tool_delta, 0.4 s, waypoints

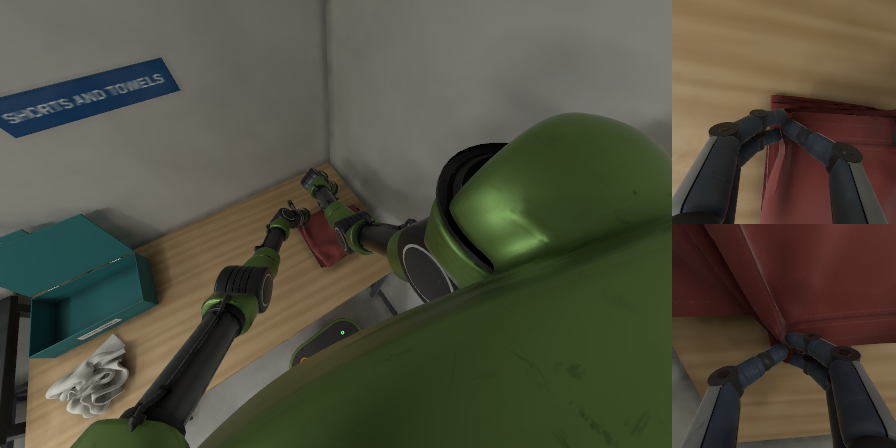R -36 898 615, -3 100 -2, -85 -3 -53, 0, tips 0 -5 140, 12 9 145, -12 8 145. L -165 896 525, -16 92 36, 85 -5 52, 0, tips 0 7 141, 12 -6 143, -12 -8 143. Base. Head -35 60. Camera 959, 0 87 50, 100 0 0

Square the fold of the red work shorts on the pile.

R499497500t500508497i500491496m500491496 L500497500t500491496i500505499m500507498 B500500500 E500500
